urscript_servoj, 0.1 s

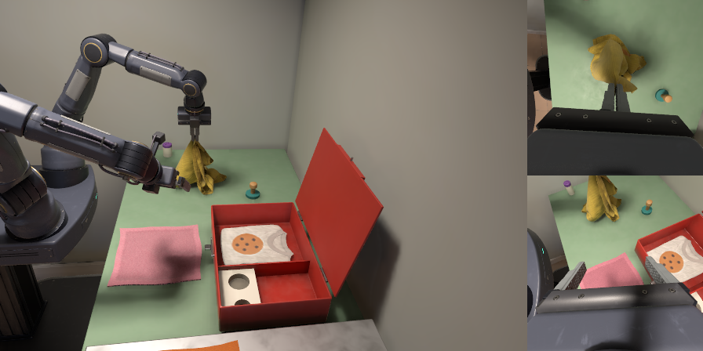R joints 39 11 27 103 24 60 -96, 450 -214 238, 25 66 -71, 94 -35 0, 110. L joints -37 42 -25 70 -17 82 111, 531 123 224, 0 26 -96, 100 0 0, 3. Torso joints 457. Base. Camera 529 -1135 815, 18 84 -51, 98 -16 7
servoj([0.6799, 0.1853, 0.4678, 1.7960, 0.4160, 1.0452, -1.6798]) # right
rq_move(0) # right
servoj([-0.6500, 0.7308, -0.4364, 1.2241, -0.3043, 1.4299, 1.9302]) # left
rq_move(248) # left
set_torso([0.457])
set_base([0.000, 0.000, 0.0000])

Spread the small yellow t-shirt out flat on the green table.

set_base([0.000, 0.000, -0.0001])
